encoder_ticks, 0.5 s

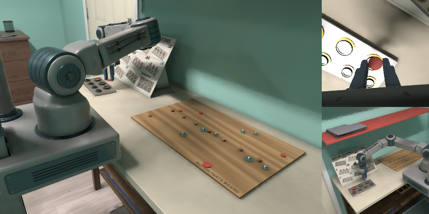R joints -15 81 80 85 -80 81 64, 403 480 62, 1 0 -100, 56 -83 0, 26. Torso joints 510. Base. Camera -82 -683 484, 52 74 -43, 83 -56 2
1880,2966,2955,3016,1137,2968,2777,26,510,0,0,2048

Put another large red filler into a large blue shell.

1763,2989,2937,2875,1142,2966,2709,23,511,0,0,2048
